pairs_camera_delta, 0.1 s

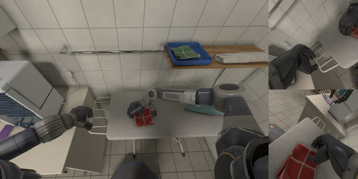R 12 180 725, 5 64 77, -99 15 -5, 33, tips 15 23 124, 21 71 125, 4 71 125, -12 72 122, -27 73 109. L -244 162 574, 0 62 79, -7 79 -61, 24, tips 15 -27 124, 21 -67 125, 4 -67 126, -13 -67 121, -28 -69 109. Base. Camera 1586, 0 -64 -77

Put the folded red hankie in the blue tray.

R: position x=+0 y=+5 z=+6 grip=+1 thumb thumb_x=+0 thumb_y=+0 thumb_z=+1 index index_x=+0 index_y=+0 index_z=+0 middle middle_x=+0 middle_y=+0 middle_z=+0 ring ring_x=+0 ring_y=+0 ring_z=+0 little little_x=+0 little_y=+0 little_z=+0 | L: position x=+0 y=+0 z=+0 grip=+1 thumb thumb_x=+0 thumb_y=+0 thumb_z=+0 index index_x=+0 index_y=-1 index_z=+0 middle middle_x=+0 middle_y=+0 middle_z=+0 ring ring_x=+0 ring_y=+0 ring_z=+0 little little_x=+0 little_y=+0 little_z=+0 | base forward=+0 left=+0 turn_left=+0.0
